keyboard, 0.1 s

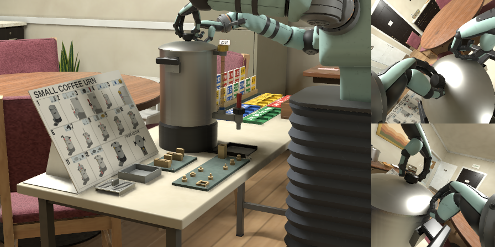R 37 209 1995, -45 79 -41, -87 -49 3, 0, tips 14 34 89, 16 42 91, 5 38 53. L 10 171 1914, 1 100 0, 85 -1 -52, 40, tips 13 -13 104, 20 -66 105, 5 -66 105. Base. Camera 548, 0 24 97, 100 0 0

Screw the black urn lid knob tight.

L> q12 x5 thumb 0 -3 0 index 0 3 0 middle 0 3 0
